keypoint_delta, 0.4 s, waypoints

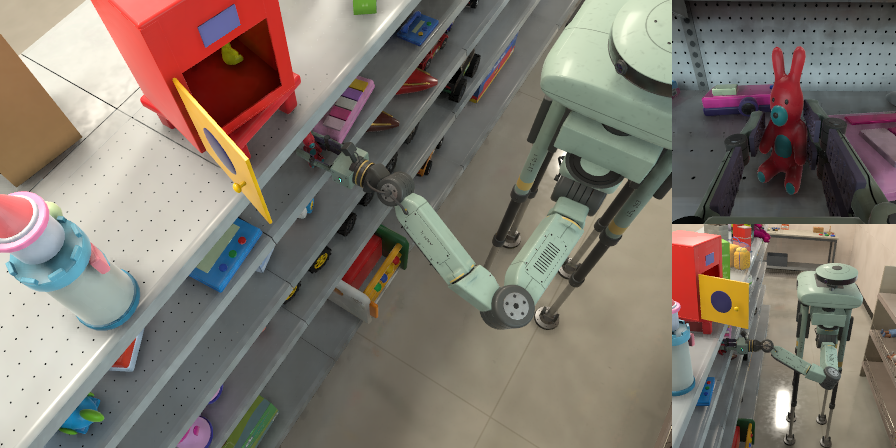R -146 1050 790, -82 5 56, 57 0 82, 38. Camera 1102, -7 88 48, 100 8 0

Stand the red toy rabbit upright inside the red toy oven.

R500500500521501532478501469
